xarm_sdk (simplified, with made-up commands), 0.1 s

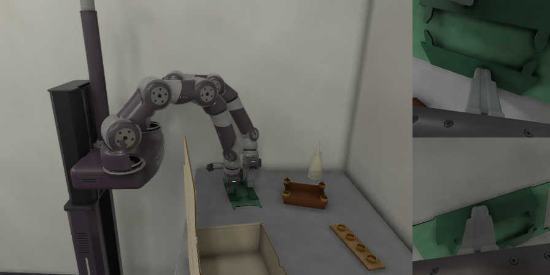R 421 75 25, 0 34 -94, -11 94 33, 0. L 515 127 22, 1 -33 -94, -11 94 -33, 0. Base. Camera 326 -1041 658, -1 94 -33, 100 0 -1
right.set_servo_cartesian([420.9, 74.9, 24.7, 160.5, 2.4, -173.8])
right.set_gripper_position(0)
left.set_servo_cartesian([514.8, 127.2, 22.1, -160.8, -1.8, -173.7])
left.set_gripper_position(0)
base.move(0.0, 0.0, 0.0)

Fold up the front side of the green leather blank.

right.set_servo_cartesian([422.9, 75.0, 20.8, 160.6, 2.1, -173.9])
left.set_servo_cartesian([515.1, 127.2, 18.1, -160.8, -1.6, -173.6])
base.move(0.2, 0.2, 0.0)
